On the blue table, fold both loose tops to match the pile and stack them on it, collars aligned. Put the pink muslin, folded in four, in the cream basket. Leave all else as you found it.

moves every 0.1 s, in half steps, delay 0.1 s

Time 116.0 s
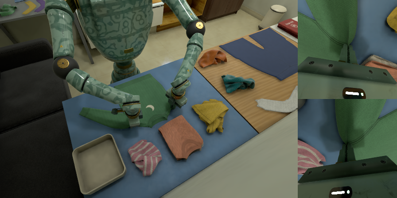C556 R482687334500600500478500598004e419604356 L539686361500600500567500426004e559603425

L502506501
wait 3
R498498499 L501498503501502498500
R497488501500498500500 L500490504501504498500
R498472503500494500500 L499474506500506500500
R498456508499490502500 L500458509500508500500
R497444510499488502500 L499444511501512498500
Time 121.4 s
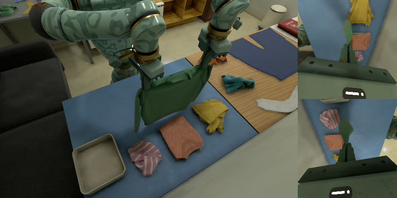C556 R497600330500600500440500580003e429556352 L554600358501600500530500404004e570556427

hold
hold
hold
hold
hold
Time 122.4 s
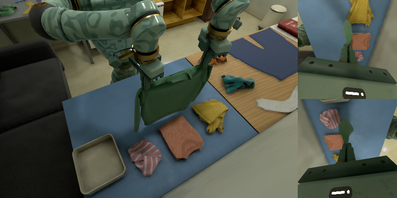C556 R497600330500600500440500580003e429556352 L554600358501600500530500404004e570556427

hold
hold
hold
R498504503 L498504503
R497510505 L497510505
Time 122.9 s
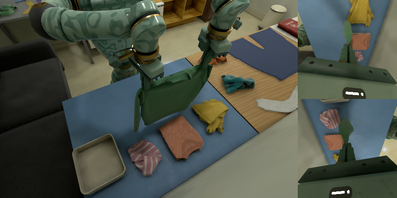C556 R497600330500600500440500580003e429556352 L554600358501600500530500404004e570557427

R494520510 L496520511500498500500
R491528516499502502500 L493528517502496501500
R488536518 L491536520502496501500
R488538521500504500500 L487538523499496502500
R486540524 L485540526
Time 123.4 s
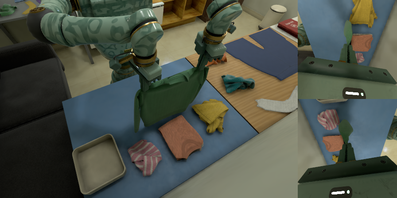C556 R495607333499600500441500581003e425560350 L553607361500600500532500405004e573561430

R484538528 L487538527500498500500
R484536528 L487536527
R484538528500502500500 L485536531
R484536528 L485536531
R484536532 L484536532502498501500
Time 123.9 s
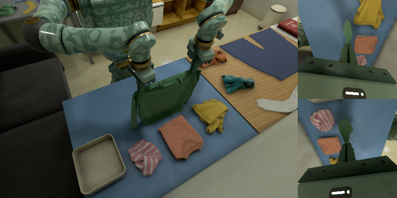C556 R492617340500600500443500582003e419566348 L549617368500600500534499406004e577566435

R483534534 L484534532
R483534531500502500500 L483534534
R483532531 L483534534500500500500
R482532533 L483532534500498500500
R482534536 L482532536
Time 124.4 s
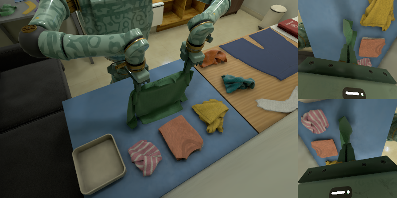C556 R487627348500600499444501583003e414570348 L545627376500600500535500406004e581571439

R481534535 L482532536
R482532533500502500500 L482532536
R482532533 L483532534500498500500
R482532533 L482532536
R482532536501502503500 L482532536
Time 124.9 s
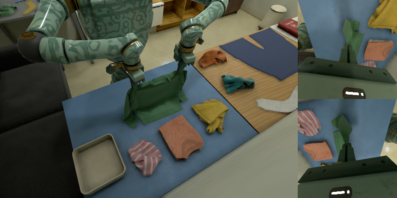C556 R483636358501600499445501583003e410575347 L540636386500600500536500407004e583576443

R483532534 L482532536
R483534534 L483534534502498501500
R482534533500500500500 L483532534
R482534533500502500500 L483532534
R482534533 L483532534500498500500
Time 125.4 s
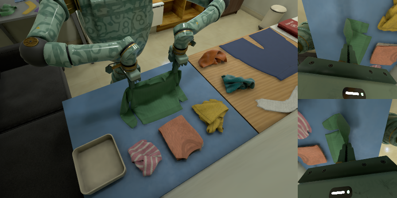C556 R478645367500600499446500584003e409581348 L535645395500600500537500407004e584581447

R483534531 L483534534
R483534531500502500500 L483534534
R483534531 L483534531500498500500
R483532531500502500500 L484534532
R482534533 L483534534
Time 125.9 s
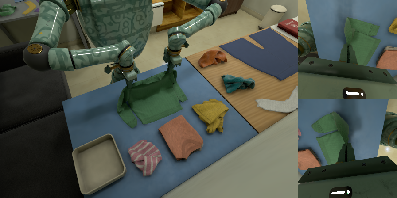C556 R474654375500600500447500585003e407587349 L531654403500600500539500408004e584586450

R483534534 L483534534500498500500
R484534532500502500500 L483534534
R482534533 L483534534
R483534531500502500500 L484532532500498500500
R482536533 L483534531
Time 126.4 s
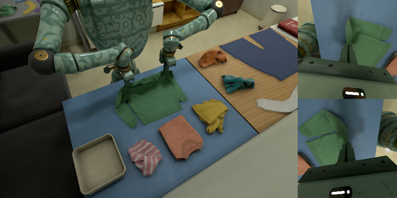C556 R469663384500600500449500586003e407593351 L527663412500600500540500408004e584593452

R482536533 L483534531500498500500
R484534530500502500500 L484534532
R484534530 L484534532500498500500
R485536531500502500500 L485534531
R484538530499502502500 L484536530500498500500
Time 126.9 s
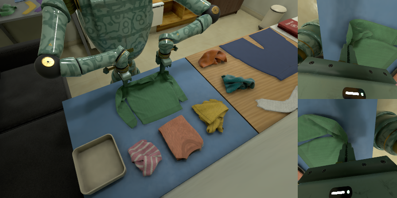C556 R465673392500600500450500587003e406601353 L522673420500600500542500409004e582600455

R484536528499504502500 L484536528500496500500
R484536528500504500500 L486536529
R486534524500504500500 L488534525500496500500
R488530521 L490528522500496500500
R491522516500502500500 L492520514
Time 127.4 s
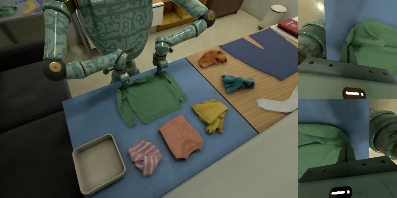C556 R461683399499600500453500588003e406609357 L519682427500600500545500411004e580607458

R495514509 L495512509
hold
hold
hold
hold
R495500504500500500510 L499500506500498500510
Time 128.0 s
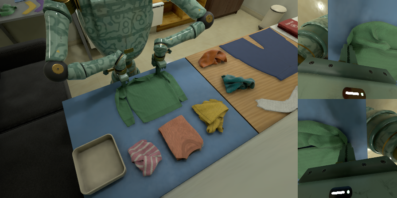C556 R460685401500600500453500589004e406610358 L518685429500600500545500411004e579608459

R495500509500500500512 L497500510500498500512
R495498509 L497498510
R496494507500500500507 L496496507500500500507
R496494507 L496494507
R497492505500500500503 L496492507500500500503
